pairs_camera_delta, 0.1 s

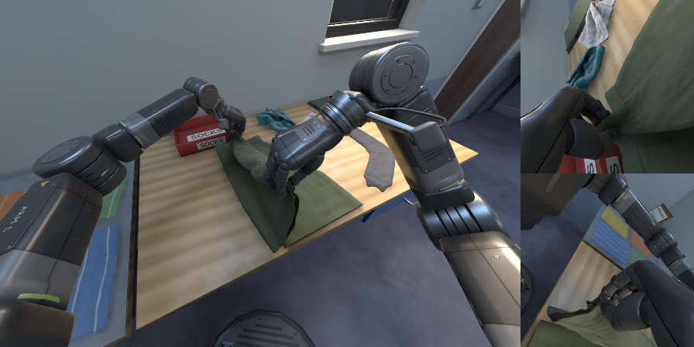R 52 27 336, -13 68 72, -93 16 -32, 0, tips 13 48 121, 22 57 126, 3 57 126, -12 50 122, -28 51 109. L -102 -148 672, -19 49 85, -84 37 -40, 0, tips 17 -45 122, 21 -61 126, 4 -58 125, -12 -53 121, -28 -55 110. Base. Head 7 37. Camera 1266, -2 -69 -73

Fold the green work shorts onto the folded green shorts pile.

R: position x=+1 y=+0 z=+0 rotation rx=+0.0 ry=+0.0 rz=+0.1 thumb thumb_x=+7 thumb_y=+28 thumb_z=-17 index index_x=-2 index_y=-23 index_z=-10 middle middle_x=+2 middle_y=-12 middle_z=-6 ring ring_x=+0 ring_y=-1 ring_z=+0 little little_x=+0 little_y=+0 little_z=+0 | L: position x=+1 y=+0 z=+0 thumb thumb_x=+3 thumb_y=-29 thumb_z=-16 index index_x=-1 index_y=+24 index_z=-10 middle middle_x=+0 middle_y=+11 middle_z=-5 ring ring_x=+0 ring_y=+0 ring_z=+0 little little_x=+0 little_y=+0 little_z=+0 | base forward=+17 left=-27 turn_left=+0.0 | head pan=+0.1 tilt=+0.0
